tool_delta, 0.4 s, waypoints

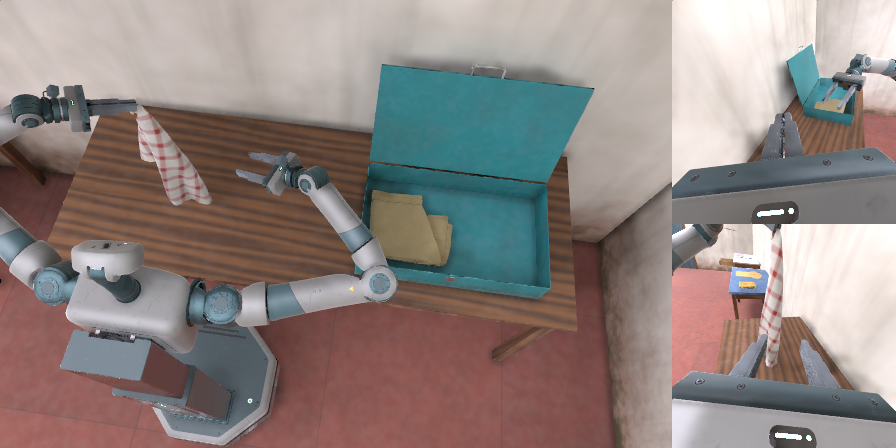R -265 1347 834, -82 38 44, 48 0 88, 61. L -575 1179 926, 87 34 35, 37 0 -93, 4. Base. Camera 2601, 1 91 42, 100 -1 0

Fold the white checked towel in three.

R499500500500500500500 L500500500500500500502 B500500500
